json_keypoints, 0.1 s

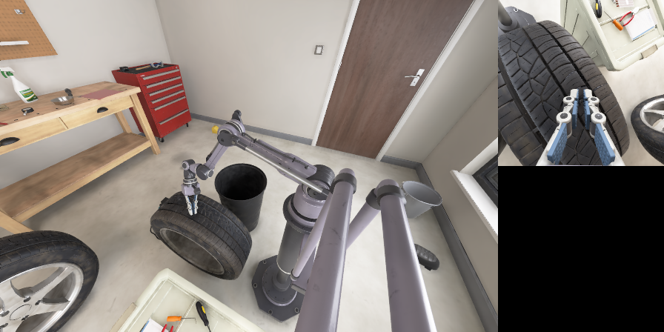R 510 76 679, -21 42 -88, 49 83 28, 8. Camera 36 403 1396, 33 -69 -64, -90 -43 0
{"arm": {"points": [535.6, 25.3, 784.8, 503.4, 64.5, 675.2, 516.8, 87.4, 682.9]}}

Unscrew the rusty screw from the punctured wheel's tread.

{"arm": {"points": [535.7, 25.3, 784.3, 502.6, 61.5, 673.6, 518.5, 88.6, 682.5]}}
